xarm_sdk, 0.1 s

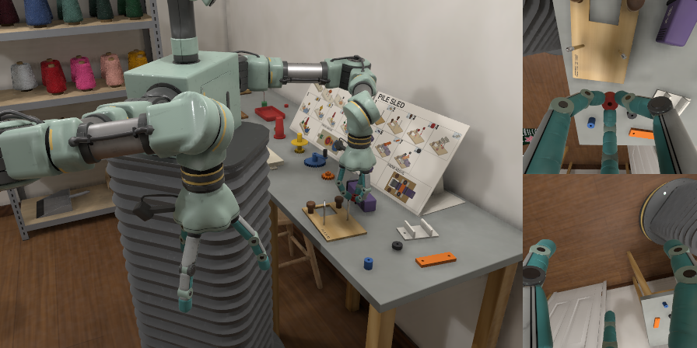R 327 -484 291, 0 0 -100, 0 100 0, 142, tips 0 -82 147, 71 41 147, -71 41 147. L 439 123 125, -1 1 -100, 24 97 0, 15, tips 0 16 146, 13 -8 145, -14 -8 145. Base. Camera 623 -983 732, -34 83 -44, 93 37 -3
right.set_servo_cartesian([326.7, -484.2, 290.6, 179.8, -0.1, 180.0])
right.set_gripper_position(850)
right.move_thumb(0.0, -81.8, 146.7)
right.move_index(70.7, 40.8, 146.7)
right.move_middle(-70.7, 40.8, 146.7)
left.set_servo_cartesian([439.3, 122.6, 125.4, 179.8, -0.6, 166.3])
left.set_gripper_position(90)
left.move_thumb(0.0, 15.6, 145.7)
left.move_index(13.0, -8.1, 145.4)
left.move_middle(-13.5, -7.7, 145.2)
base.move(0.0, 0.0, 0.0)

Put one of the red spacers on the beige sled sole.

right.set_servo_cartesian([326.7, -484.3, 290.6, 179.8, -0.2, 180.0])
left.set_servo_cartesian([417.0, 167.0, 132.7, 179.6, -1.1, 166.2])
left.set_gripper_position(4)
left.move_thumb(0.0, -0.1, 137.9)
left.move_index(-5.7, 3.5, 133.0)
left.move_middle(5.1, 3.4, 133.8)
base.move(0.1, 0.0, 0.0)
